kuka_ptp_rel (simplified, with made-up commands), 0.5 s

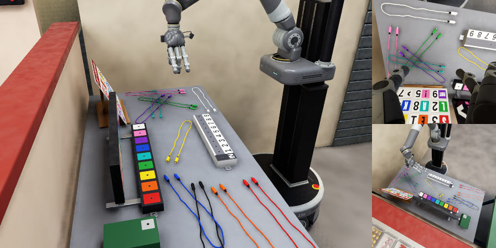R joints 3 28 -9 92 -15 71 -124, 627 -104 1052, 0 0 -100, 0 100 0, 116, tips 0 -74 176, 30 124 158, 0 66 178, -30 124 158. Torso joints 778. Base. Camera 1018 1345 1535, -26 -84 -48, -95 30 -1

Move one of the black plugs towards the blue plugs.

PTP_REL {A1 -0.06, A2 -0.01, A3 0.00, A4 0.01, A5 -0.03, A6 -0.01, A7 0.08}
GRIP(81.6)
SET_thumb({thumb_x 0.0, thumb_y 11.3, thumb_z 0.1})
SET_middle({middle_x 0.0, middle_y -17.2, middle_z -5.1})
SET_base({forward 0.0, left 0.0, turn_left 2.00})
